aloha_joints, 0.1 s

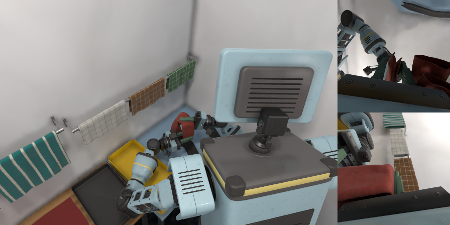R joints 47 0 -34 98 82 -46 31, 473 144 291, 16 98 9, -16 -6 98, 5. L joints 34 40 -30 104 130 -49 96, 443 104 192, 16 -99 5, 99 16 0, 35. Torso joints 464. Base. Camera -265 391 1099, 70 -17 -70, -21 -98 2
[0.597, 0.695, -0.516, 1.818, 2.274, -0.851, 1.673, 0.32, 0.828, 0.000, -0.601, 1.715, 1.427, -0.797, 0.536, 0.04, 0.464, 0.000, 0.000, 0.000]

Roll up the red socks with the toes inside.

[0.593, 0.696, -0.515, 1.823, 2.271, -0.841, 1.674, 0.29, 0.828, 0.000, -0.600, 1.715, 1.428, -0.797, 0.533, 0.04, 0.464, 0.000, 0.000, 0.000]
